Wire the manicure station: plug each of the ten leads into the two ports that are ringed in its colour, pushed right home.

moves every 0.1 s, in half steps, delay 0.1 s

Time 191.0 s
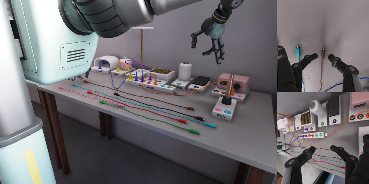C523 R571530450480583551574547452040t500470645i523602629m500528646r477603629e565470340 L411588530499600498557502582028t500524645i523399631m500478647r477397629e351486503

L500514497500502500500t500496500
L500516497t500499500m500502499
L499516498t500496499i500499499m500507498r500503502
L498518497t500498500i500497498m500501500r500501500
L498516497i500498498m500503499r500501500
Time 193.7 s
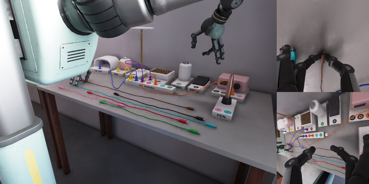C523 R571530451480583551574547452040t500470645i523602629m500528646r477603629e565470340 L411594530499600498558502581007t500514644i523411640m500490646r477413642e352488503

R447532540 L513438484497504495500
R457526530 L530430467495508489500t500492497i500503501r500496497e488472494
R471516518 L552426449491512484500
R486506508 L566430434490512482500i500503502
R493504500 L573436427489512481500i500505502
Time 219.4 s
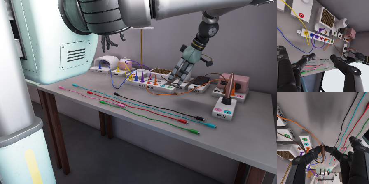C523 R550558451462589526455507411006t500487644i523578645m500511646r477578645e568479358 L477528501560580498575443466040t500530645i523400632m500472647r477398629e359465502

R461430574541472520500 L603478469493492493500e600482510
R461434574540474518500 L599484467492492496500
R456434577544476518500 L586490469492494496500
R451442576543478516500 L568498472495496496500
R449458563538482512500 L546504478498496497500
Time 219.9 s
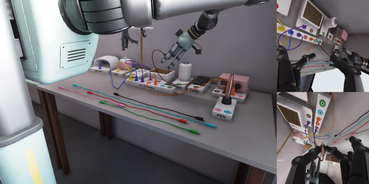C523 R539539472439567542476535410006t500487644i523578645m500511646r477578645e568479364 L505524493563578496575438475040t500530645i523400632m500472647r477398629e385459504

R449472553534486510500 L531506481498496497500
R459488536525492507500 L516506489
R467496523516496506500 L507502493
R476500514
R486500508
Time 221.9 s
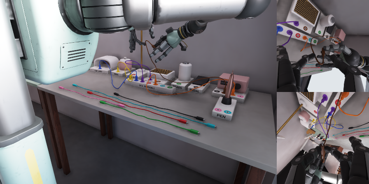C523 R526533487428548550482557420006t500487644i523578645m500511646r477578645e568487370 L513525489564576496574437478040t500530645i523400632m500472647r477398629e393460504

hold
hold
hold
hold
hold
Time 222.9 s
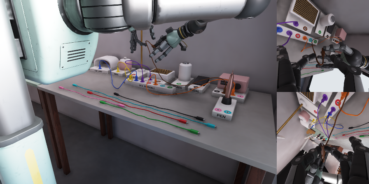C523 R526533487428548550482557420006t500487644i523578645m500511646r477578645e568487370 L515527489563578496575439474037t500528645i523401632m500474646r477398629e396460503

L513518491505504504500t500495500m500505500
L511518492t500495500m500505500
L508514494t500496500m500505500
L502508496t500496500m500505500
Lt500496500m500505500
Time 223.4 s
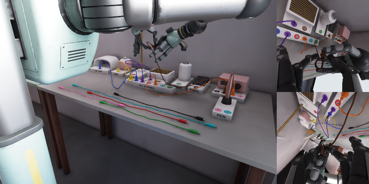C523 R526533486428548550482557420006t500487644i523578645m500511646r477578645e568487370 L519532487560580497576442470022t500521645i523401632m500482647r477398629e403461502

Rt500514494m500481491r500499501 Lt500496500m500505500
Lt500496500m500505500
Lt500496500m500505500
Lt500496500m500505500
Lt500496500m500506500
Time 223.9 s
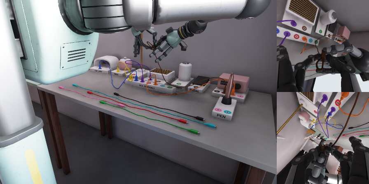C523 R526533486428548550482557420006t500488644i523578645m500511646r477578645e568487370 L519532487560580497576442470010t500516645i523401632m500488647r477398629e403461502

Lt500492497i500497497m500514494r500501501
Lt500475487i500499499m500537476r500503503
Lt500462475i500502502m500551454r500505504
Lt500460471i500505504m500553447r500506505
Li500506504m500553448r500506505
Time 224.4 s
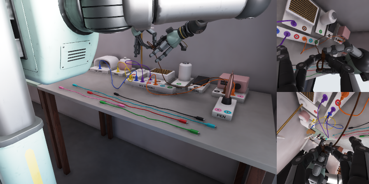C523 R526533486428548550482557420006t500488644i523578645m500511646r477578646e568487370 L519532487560580497576442470005t500513644i523403634m500490646r477400631e403461502

Rt500509496m500486494 Li500506504r500506505
Rt500503499m500496499 Li500505503r500507505
Rt500499500m500501500 Lt500463473i500507504r500507504
Li500507504r500507504
Rt500499500 Li500507504r500507504
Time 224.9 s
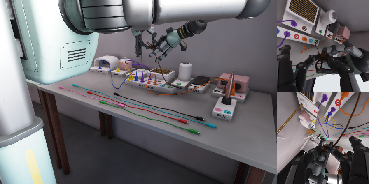C523 R526533486428548550482557420008t500486644i523578645m500512647r477578646e568487370 L519533487560580497576442470004t500512643i523411640m500490646r477410638e403461502

Rm500501500 Li500506503r500507504
Rt500497500m500503500 Lr500507504
Rt500492500i500509495m500508500r500509495 Li500503501r500507503
Rt500487500i500514492m500511500r500514492 Li500503501
Rt500487500i500514492m500512500r500519488 L497498500
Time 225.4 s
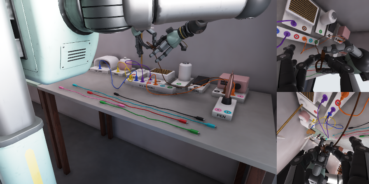C523 R526533486428548550482557420015t500483644i523579644m500516646r477579645e568487370 L519532487560580497576442470004t500512643i523420644m500490646r477420644e403461502

Ri500512492r500515490
Ri500510493r500511492
Ri500508494r500507495
Ri500506496
Ri500505497r500502498
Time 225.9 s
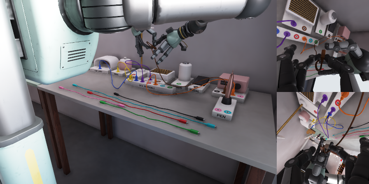C523 R526533486428548550482557420039t500470645i523599632m500527646r477602630e568487370 L519532487560580497576442470004t500512643i523422645m500490646r477423645e403461502

hold
R499496498r500502498 L496498501
R507492493r500503497 L488494501
R519484485i500501499 L481494504497496500500
R531472481 L476498512491484501500
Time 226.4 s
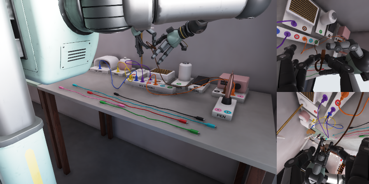C523 R527532486428548550482557420040t500470645i523601630m500528646r477600632e568486370 L519532487560580497576442470004t500512643i523422645m500490646r477423645e402461502

R542460483 L479510519482468505500e494504502
R551448496i500502498 L492526527470450509500
R549446497502498496500 L507540531464436511500
R539458468509494481500 L517548532462428509500
R529480426515490462500 L522548528464426508500
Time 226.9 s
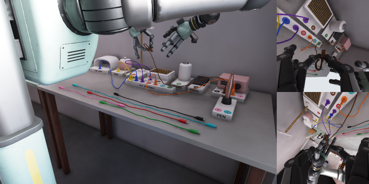C523 R539521483429549550483558420040t500470645i523601631m500528646r477600631e568481368 L516537493556583501583445510004t500512643i523422645m500490646r477423645e403464503

R517508395523482442500 L524544524466426507500
R508534387527474427500e492470401 L525542522467426506500
R506548386524470420500 L524546524468424503500
R505550392520468420500 L524548527468422503500
R503544407514470429500 L523550530470422502500
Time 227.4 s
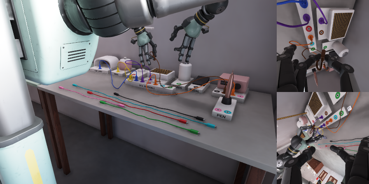C523 R545528454457574552540567437040t500470645i523601631m500528646r477600632e565475337 L524552501546588510548466581004t500512643i523422645m500490646r477423645e420477501

R503534427508474445500 L524548524473424500500
R501524446504482463500 L520550522474422498500e550538477
R500518461502488474500 L519552521476420497500
R500510476500494486500 L517554517478420496500
R498504487499498496500 L512554514479422495500
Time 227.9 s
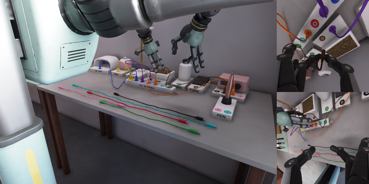C523 R547536438480583552573548452040t500470645i523601631m500528646r477600632e563480326 L530566508536592518479490597004t500512643i523422645m500490646r477423645e433488495

R497500495 L507548510484432494500
R496498498 L502538503489448495500
L497528500492462496500
L496518498495476496500
L497510500499488498500
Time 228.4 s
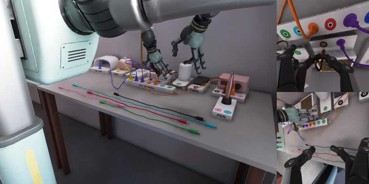C523 R548537437480583552574547452040t500470645i523601631m500528646r477600632e562480325 L532577510529593523435502576004t500511643i523422645m500490646r477423645e438496491

L497506500
hold
L497498500
hold
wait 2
L497502500494502495500
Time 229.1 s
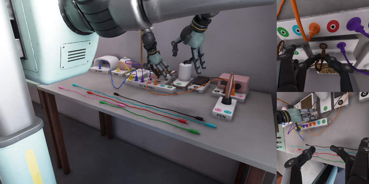C523 R547536437480583552573548452040t500470645i523601631m500528646r477600632e562480325 L532579510529593524431503573004t500511643i523422645m500490646r477423645e439497490

L497506502489504491500
L495508503489506491500
L497506502491506494500
L498506501
L499506498
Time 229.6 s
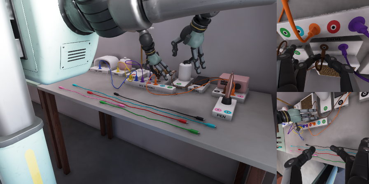C523 R547536437480583551573547452040t500470645i523601631m500528646r477600632e562480325 L532581510534593516434512575004t500511643i523422645m500490646r477423645e435500493

L498508497
L497510500
L496512501
L494516499
L493522497
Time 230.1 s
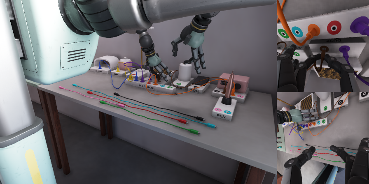C523 R547536437480583552573548452040t500470645i523601631m500528646r477600632e562480325 L532583510535592515435512575004t500511643i523422645m500490646r477423645e435501493

L493524497
L494524499
hold
L496518498498500501500
hold
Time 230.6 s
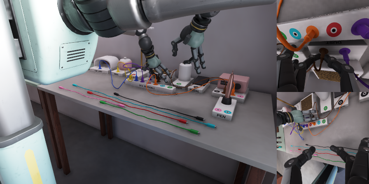C523 R547536437480583552573548452040t500470645i523601631m500528646r477600632e562480325 L532585510536592516435513575004t500510642i523422645m500489646r477423645e435503493

hold
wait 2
L497508500
L497498500
L497496500
L497496500
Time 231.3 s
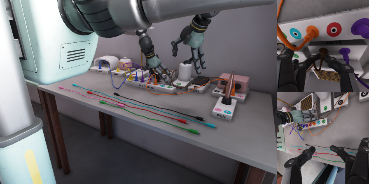C523 R548537437480583551573548452040t500470645i523601631m500528646r477600632e562480325 L532585510535593515435513575004t500511642i523422645m500489647r477423645e435502493

hold
L497496500
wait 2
Lt500468479i500498499m500551455r500497499
Lt500486492i500489494m500530480r500490495
Lt500510501i500483490m500497497r500482490
